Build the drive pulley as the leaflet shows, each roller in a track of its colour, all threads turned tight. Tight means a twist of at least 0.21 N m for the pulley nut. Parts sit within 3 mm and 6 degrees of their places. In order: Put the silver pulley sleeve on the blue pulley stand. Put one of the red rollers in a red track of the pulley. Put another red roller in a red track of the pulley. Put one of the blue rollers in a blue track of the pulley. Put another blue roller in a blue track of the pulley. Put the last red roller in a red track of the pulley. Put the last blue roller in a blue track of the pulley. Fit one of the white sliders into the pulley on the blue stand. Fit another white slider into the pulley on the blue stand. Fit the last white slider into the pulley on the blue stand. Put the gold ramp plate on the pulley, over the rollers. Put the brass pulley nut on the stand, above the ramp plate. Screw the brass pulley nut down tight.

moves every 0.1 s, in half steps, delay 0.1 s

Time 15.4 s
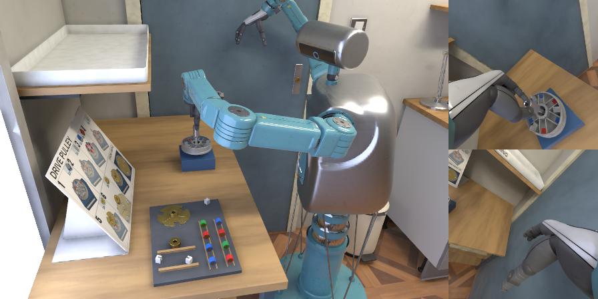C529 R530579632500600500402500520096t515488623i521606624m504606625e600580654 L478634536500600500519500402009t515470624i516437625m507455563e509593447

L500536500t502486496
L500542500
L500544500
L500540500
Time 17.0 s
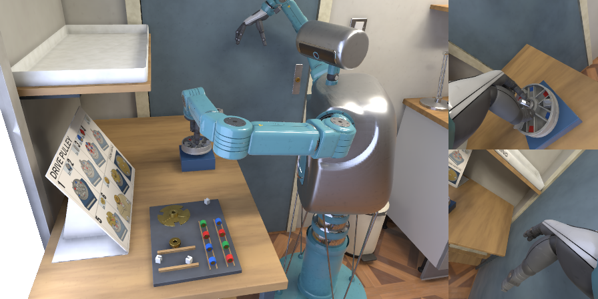C529 R530579632500600500402500520096t515488623i521606624m504606625e600580654 L477648536500600500519500402016t515475624i516431625m507456567e508600447

Lm500500506
hold
Li499500500
L500498500m500500502
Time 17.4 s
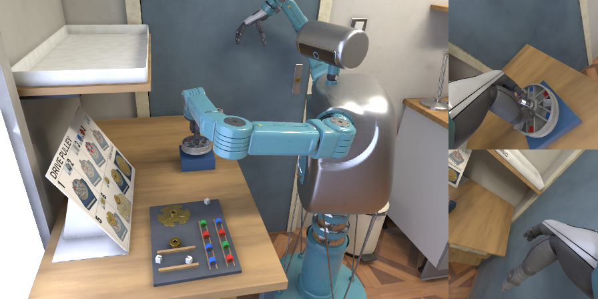C529 R530579632500600500402500520096t515488623i521606624m504606625e600580654 L477648536500600500519500402016t515475624i516431625m507456573e508600447

L500488500
L501474498e503482499
L502454489e507470492
L502436473t500498500i500503500
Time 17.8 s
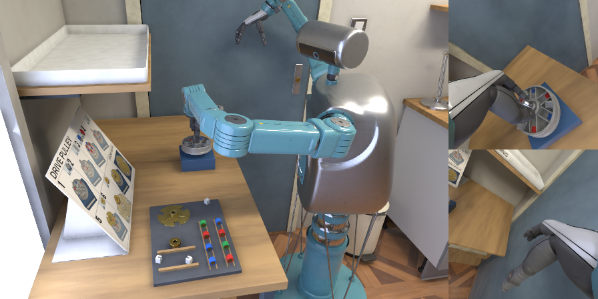C529 R530579632500600500402500520096t515488623i521606624m504606625e600580654 L478644536500600500519500402016t515475624i515431626m507456574e509599447

L506438439
L511450407t500493499i501508498m500500498
L513470384t499500500i500501500m499500500
L514490378t500496499i501506499m500500499e550508407
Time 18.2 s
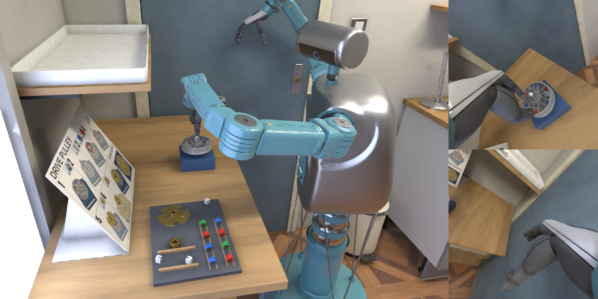C529 R530579632500600500402500520096t515488623i521606624m504606625e600580654 L479632521500600500519500402010t516471624i516436625m507456574e513594437

L515508376t500501501i500498501m500500501
L514516378501498498500t500497499i500503499m500500499
L514524378t500501501i499497501m500500501
L514528378
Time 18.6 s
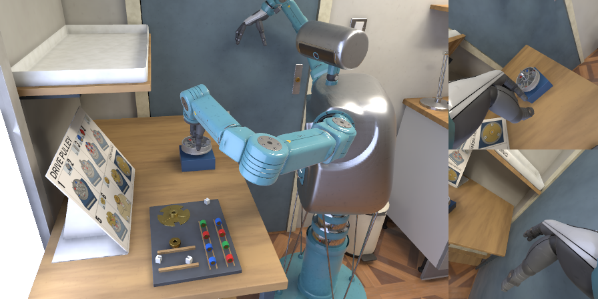C529 R530579632500600500402500520096t515488623i521606624m504606625e600580654 L482633494500600501520501402008t515470624i516437625m506456573e525598417

L513532380498500499500
L512536382t500501500i500499500
L514538383498498499500
L514540383
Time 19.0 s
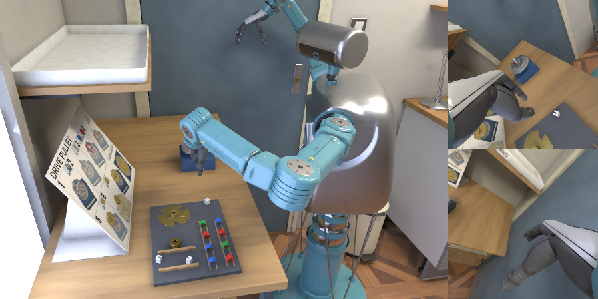C529 R530579632500600500402500520096t515488623i521606624m504606625e600580654 L485641468500600501520501402011t515471624i515435626m507456574e541605403

L513544384
L512546386
L511546395
L510544408
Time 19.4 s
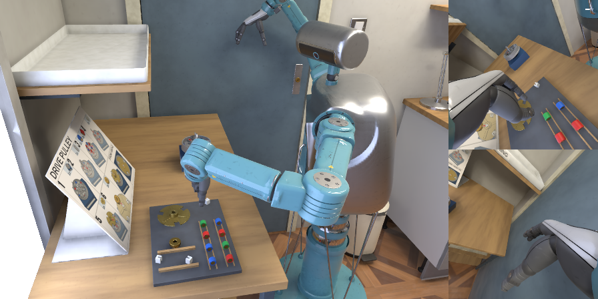C529 R530579632500600500402500520096t515488623i521606624m504606625e600580654 L488649446500600500521500402011t515472624i515435626m507456575e555608396

L507536432
L505528456
L502516480
L500506496
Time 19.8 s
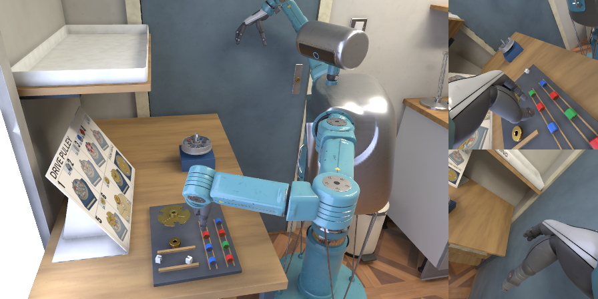C529 R530579632500600500402500520096t515488623i521606624m504606625e600580654 L489657431501600500521500402011t515472624i515435626m507456575e560609394

hold
hold
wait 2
L506510501501498503500
L512520503
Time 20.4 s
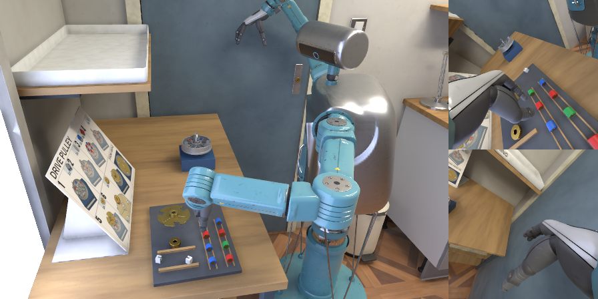C529 R530579632500600500402500520096t515488623i521606624m504606625e600580654 L489658430501600500521500402011t515472624i515435626m507456575e560609394

L512526503500496500500
L508528502
L506528501
L504524500t500497500i500503500
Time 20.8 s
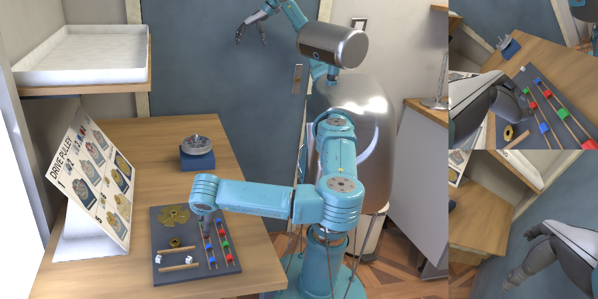C529 R530579632500600500402500520096t515488623i521606624m504606625e600580654 L492663431500600500523500403011t515472624i515435626m507456575e563609393

L502514501t500495500i500506500
hold
Lt500496500i501506500
L500500500t500496500i501506500
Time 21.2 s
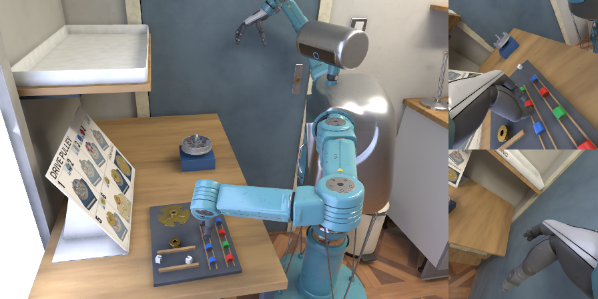C529 R530579632500600500402500520096t515488623i521606624m504606625e600580654 L492666431500600500523500403005t515468624i515439626m507456575e563609393

Lt500499500i500502500
Lt500495498i501506497m500500499
Lt501490496i502511495m500500497
L500498500t501487496i502513495
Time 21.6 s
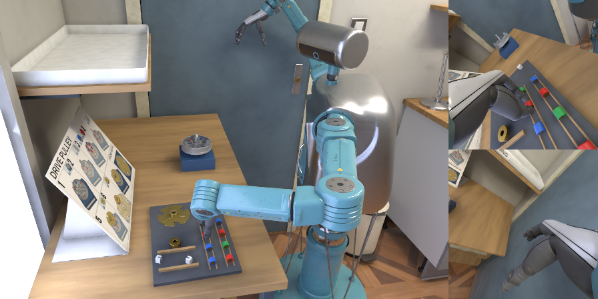C529 R530579632500600500402500520096t515488623i521606624m504606625e600580654 L492666431500600500523500403003t515467625i516442626m507456574e563609393

L500488500t501487496i502511496m500500497
L499476502m500500497
L497460521m500500497
L491446546500498500500m500500497
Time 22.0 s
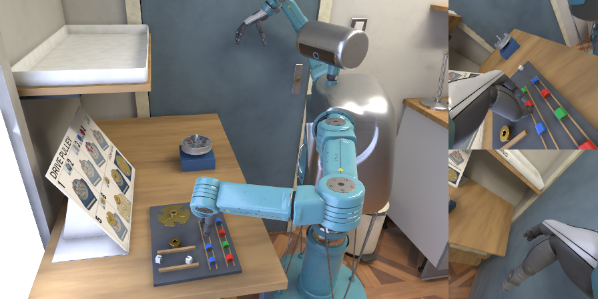C529 R530579632500600500402500520096t515488623i521606624m504606625e600580654 L492664431500600500523500403002t515466624i516443625m507456571e563609393

L485440577498484499500
L482440601498468499500m500500497
L480444613497452498500
L479450615497438498500e451488515
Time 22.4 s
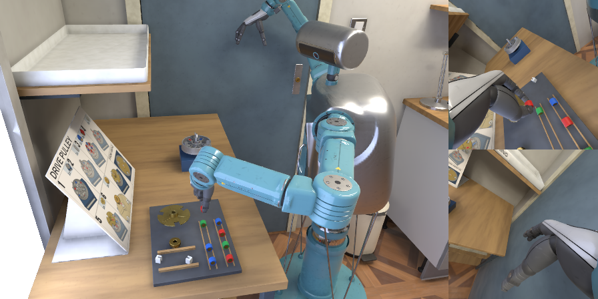C529 R530579632500600500402500520096t515488623i521606624m504606625e600580654 L489651446500600499534499406002t515466624i516442625m507456568e559608394

L481456612497430498500t502488496m500500497e437480523
L483460608498426496500e423474536
L479466602499424495500e408466553
L480470597499422495500m500499498
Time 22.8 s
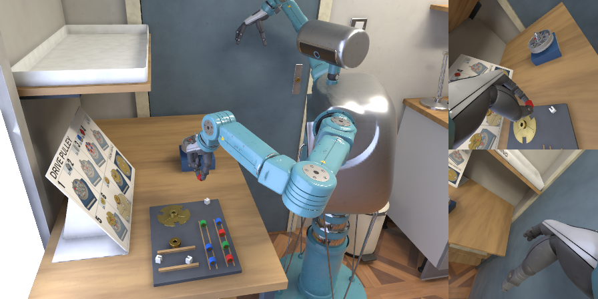C529 R530579632500600500402500520096t515488623i521606624m504606625e600580654 L485642470504600496574495433002t516466624i516442625m507456564e545605400

L481472595499422495500
L483474597500424496500
L482478598501424494500
L479482602501424494500
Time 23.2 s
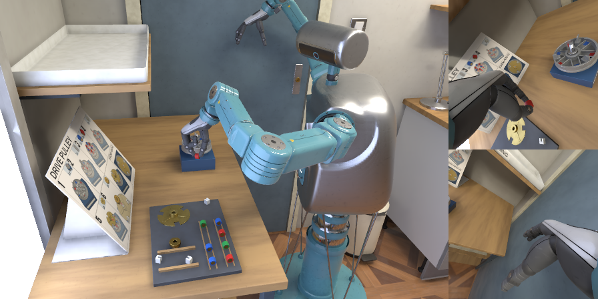C529 R530579632500600500402500520096t515488623i521606624m504606625e600580654 L482636489509600497597491476002t516466624i516442625m507455563e524596419

L478484608501426494500e437460646
L480488613501428494500e455462655
Re502500501 L480498621503432495500e474462661
L481512623502438497500e495468662
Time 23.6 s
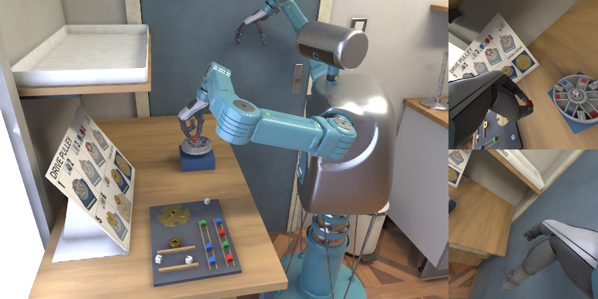C529 R530579632500600500402500520096t515488623i521606624m504606625e599580654 L477632511514599504594486530002t516466624i516442625m507455562e510587450

L482532610503458499500e504488639
L482548589502478501500
L489554554502492501500
L495546525502498501500
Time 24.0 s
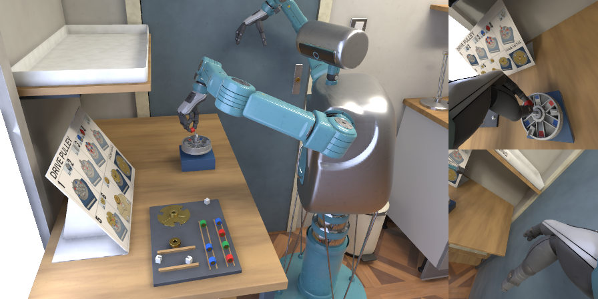C529 R530579633500600500402500520096t515488623i521606624m504606625e600580654 L473638537513599511575483564002t516466624i516442625m507455562e510585479

L499528506
hold
L500502500
hold
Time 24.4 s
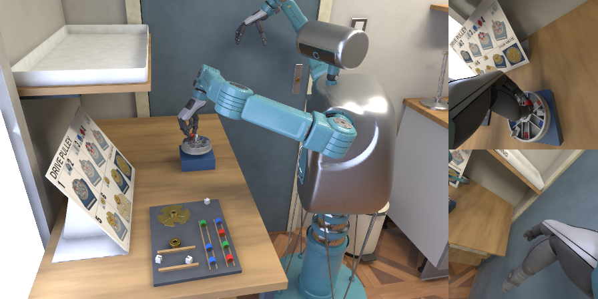C529 R530579632500600500402500520096t515488623i521606624m504606625e600580654 L472644541513599511574483565002t516466624i516442625m507455562e509589483

hold
L500506500500496500500
L502514501501494498500
L501516503
L499512502
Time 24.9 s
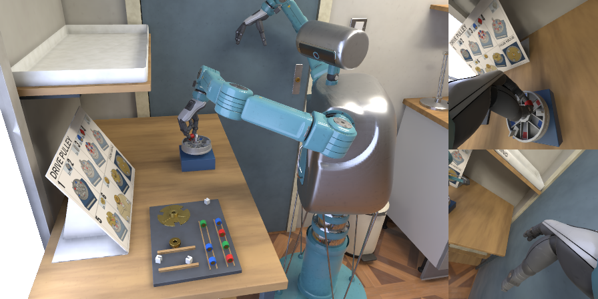C529 R530579632500600500402500520096t515488623i521606624m504606625e600580654 L472645541513599512573483566002t516466624i516442625m507455562e509590483

L498506499500498500500
L498504496
hold
L497502498
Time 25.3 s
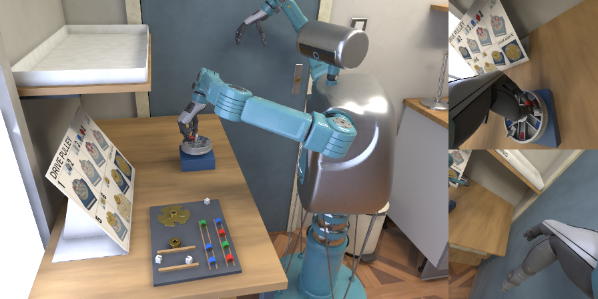C529 R530579632500600500402500520096t515488623i521606624m504606625e600580654 L472647541513598512572482567002t516466624i516442625m507455562e509591483

L500502500
hold
L500502500
hold
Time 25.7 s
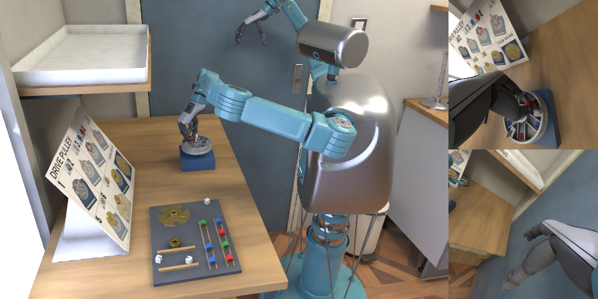C529 R530579632500600500402500520096t515488623i521606624m504606625e600580654 L472648541513598512572482567002t516466624i516442625m507455562e509591483

hold
L500500500498502499500t502491497i501509497
L500502500497502498500t501497499i500503499
Lt500501500i500499500
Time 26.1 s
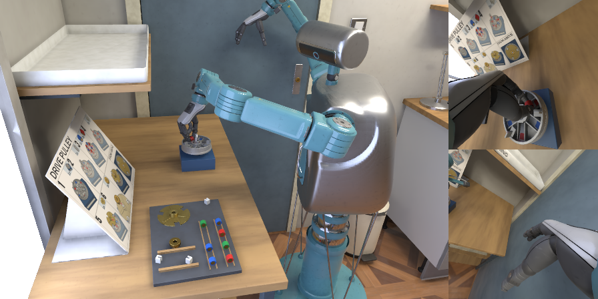C529 R530579632500600500402500520096t515488623i521606624m504606625e600580654 L472648541514598512572482567003t516466624i516442625m507455562e509591483

Lt500501500i500498500
L500498500502500501500t500501500i500498500
Lt500501500
hold
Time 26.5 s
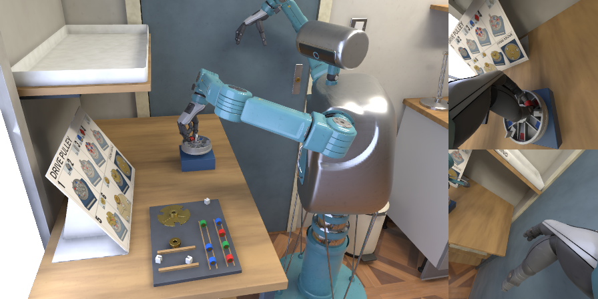C529 R530579632500600500402500520096t515488623i521606624m504606625e600580654 L472648541514598511572482567006t516468624i516440625m507455562e509591484

L500496500502498501500
L500488500i500498500m500500502
L501476498500500500500m500501505
L505456484i499498500m500503506
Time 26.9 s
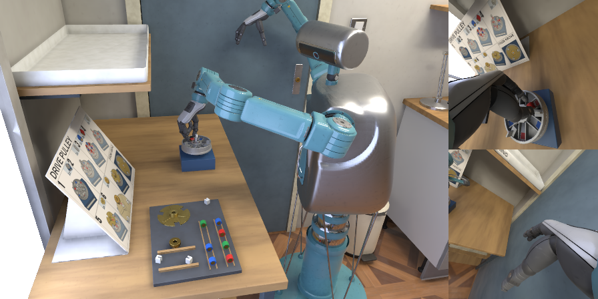C529 R530579632500600500402500520096t515488623i521606624m504606625e600580654 L472646541513598512572482567007t516469624i516439625m507455563e509591483

L510442464500502500500t499503500i499496500m500500505e503464460
Re503498499 L518446430500510500500i499497500m500500503e501460419
L525462399499520502500m500500502e504466384
L531480381497536501500m499500502
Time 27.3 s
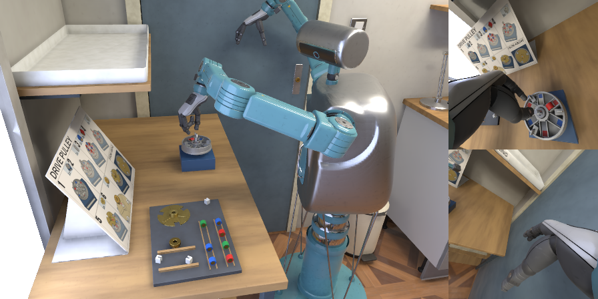C529 R530579632500600500402500520096t515488623i521606624m504606625e600579654 L474637533513598512574482565010t515471624i515435625m507456569e510584474

L533492378496552502500m499500502
L533502378498562503500m500500502
L532508379498568503500m500500502
L531512384497572505500m500500502e575538342
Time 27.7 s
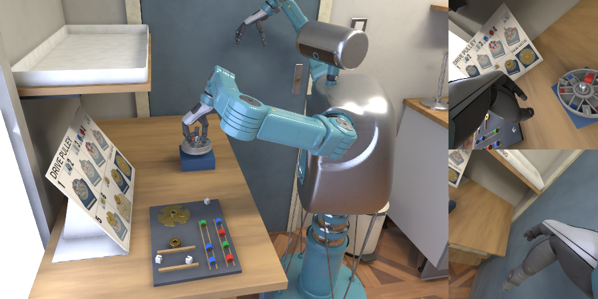C529 R530579632500600500402500520096t515488623i521606624m504606625e600580654 L481634507513599506592486536011t515472624i515435625m506457571e514584441

L531516388499574506500m500500502e594546353
L532518391500574504500m500500502
L529520392500574504500
L527522391502574504500
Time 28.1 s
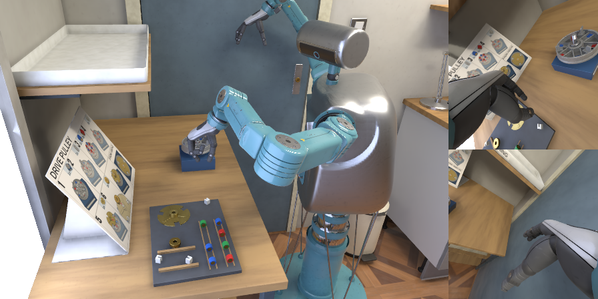C529 R530579632500600500402500520096t515488623i521606624m504606625e600579654 L488638479509600498597491476011t515472624i515435625m506457574e533594410

L527522391502574504500
L529524387503572506500
L530526386503572506500
L530530383504572505500
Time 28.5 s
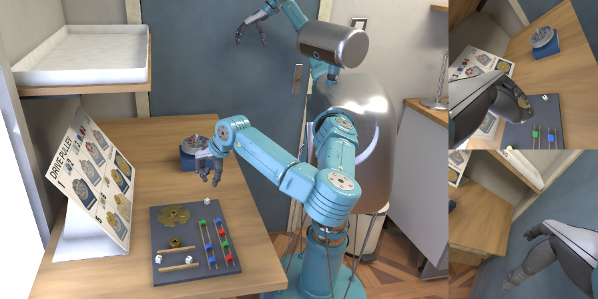C529 R530579632500600500402500520096t515488623i521606624m504606625e600579654 L494643456503600497571496430011t515472624i515435625m506457574e559607394

L529532380503568502500e551528496
L530534378503560502500e532524498
L531536381502552501500
L528536389500534500500
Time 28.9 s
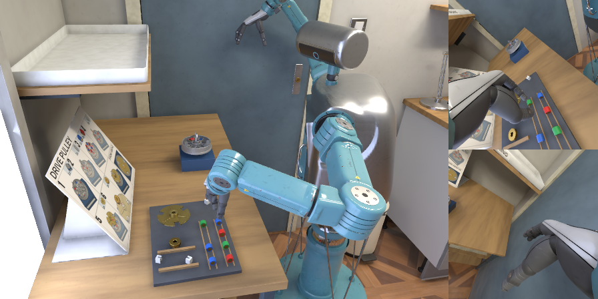C529 R530579632500600500402500520096t515488623i521606624m504606625e600580654 L500650430500600501532501405011t515472624i515435625m506457574e572614392

L526536401498516499500
L519532425
L512524452
L506514478
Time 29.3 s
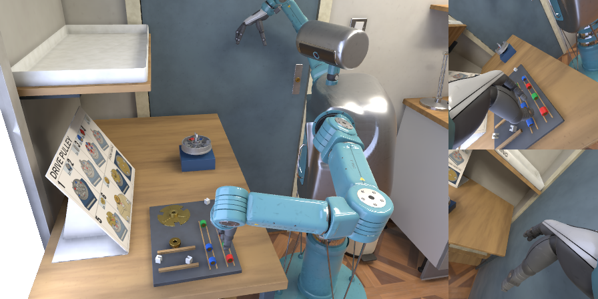C529 R530579632500600500402500520096t515488623i521606624m504606625e600579654 L505657411500600501522501402011t515472624i515435625m506457574e577615392

L501506494
hold
hold
hold
L506510501
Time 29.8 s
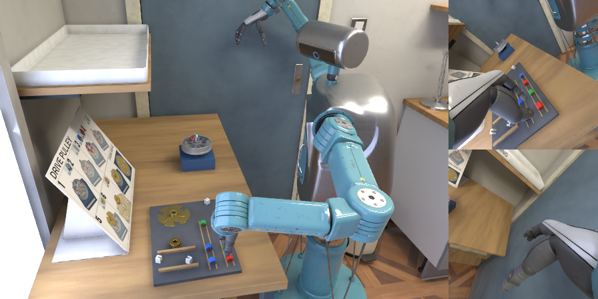C529 R530579632500600500402500520096t515488623i521606624m504606625e600579654 L506658410500600500521500402011t515472624i515435625m506457574e577615392

L513518501
L515524502499498502500
L511528502
L506528501
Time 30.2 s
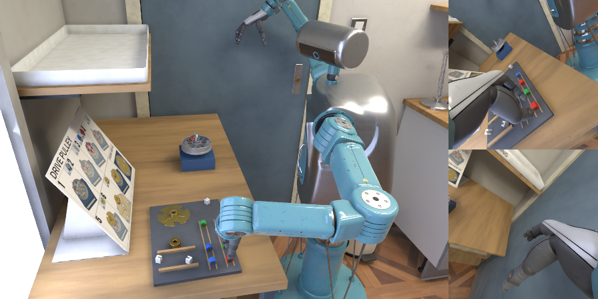C529 R530579632500600500402500520096t515488623i521606624m504606625e600579654 L508662410500600500522500402011t515472624i515435625m506457574e579616392

L503524499t500499500i500503500e502506501
L500514500t500496500i500505500e502508501
hold
L500500500i500505500
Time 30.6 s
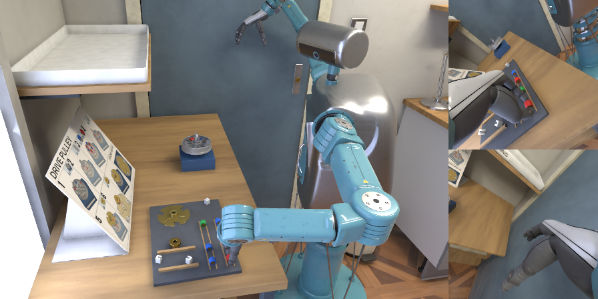C529 R530579632500600500402500520096t515488623i521606624m504606625e600579654 L509666410500600500522500402007t515470624i515438625m506457574e581617392

Lt500497500i500505500
Li501505500
Lt500501500i500502499
Lt501496499i501506498m500500499
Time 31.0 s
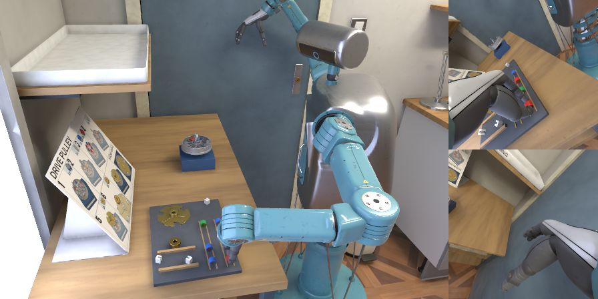C529 R530579632500600500402500520096t515488623i521606624m504606625e600579654 L509666410500600500522500402004t515468624i516441626m506457574e581617392

Lt501491497i502510496m500500497
Lt501487496i502512496
L500498500i502511496m500500497
L500488500t501488496m500500497
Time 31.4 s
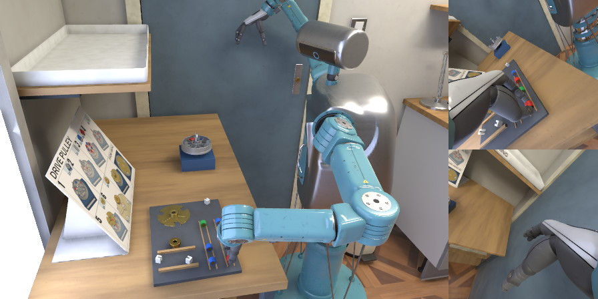C529 R530579632500600500402500520096t515488623i521606624m504606625e600579654 L509666410500600500522500402002t515467624i516443625m506457572e581617392

L498476503m500500497
L495460520m500500497
L489448542m500500497
L481444572501494498500
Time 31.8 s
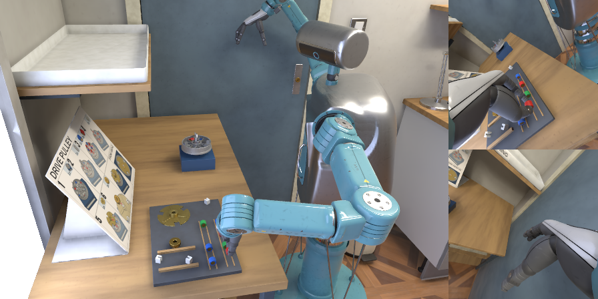C529 R530579632500600500402500520096t515488623i521606624m504606625e600579654 L508661412499600500522500403002t515467623i516443625m506457568e580616392

L474448596503488499500m500500497
L470454610504480500500
L470462614506472501500
L469468616505468503500t502488497m500499498
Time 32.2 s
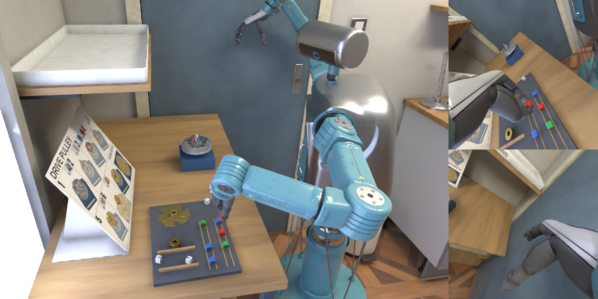C529 R530579632500600500402500520096t515488623i521606624m504606625e600579654 L502649434500600501533501406002t515467623i516443625m507456565e575614392

L469470616507464504500
L469474619509460505500
L469478619509458505500
L469480619507458504500
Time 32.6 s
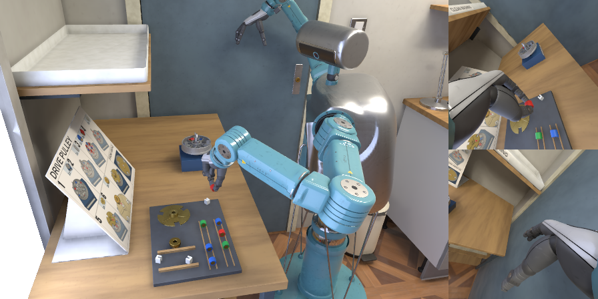C529 R530579632500600500402500520096t515488623i521606624m504606625e600579654 L495643459496600505557506418002t515467624i516443625m507455563e566610393

L468482621506456506500
Re500500500 L468486621506458506500e395456547
L468488621505460508500e387444566
L467488620505460508500
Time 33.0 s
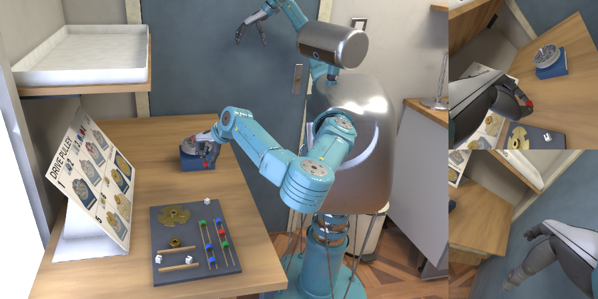C529 R530579632500600500402500520096t515488623i521606624m504606625e600579654 L489639485491599506579511440002t515467624i516443625m507455563e547603400

L466494621505462508500
L465498623503468506500
L466504621503474506500
L469514612502482504500e431486622
